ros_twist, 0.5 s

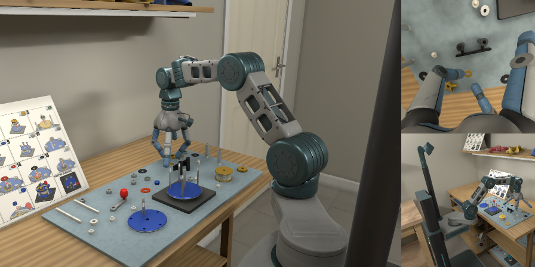R 622 -212 51, 0 0 -100, 83 56 0, 27, tips 0 -24 157, 123 0 139, 0 23 157, -123 0 139. Base. Camera -105 641 507, 55 -77 -32, -81 -58 2

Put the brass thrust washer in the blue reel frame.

twist: {linear: {x: 0.002, y: -0.002, z: -0.040}, angular: {x: 0.02, y: -0.01, z: 0.00}}
gripper: {position: 0.028}
thumb: {thumb_x: 0.000, thumb_y: 0.000, thumb_z: 0.000}
index: {index_x: 0.000, index_y: 0.000, index_z: 0.000}
middle: {middle_x: 0.000, middle_y: 0.000, middle_z: 0.000}
ring: {ring_x: 0.000, ring_y: 0.000, ring_z: 0.000}
cmd_vel: {linear: {x: 0.000, y: 0.000}, angular: {z: 0.000}}
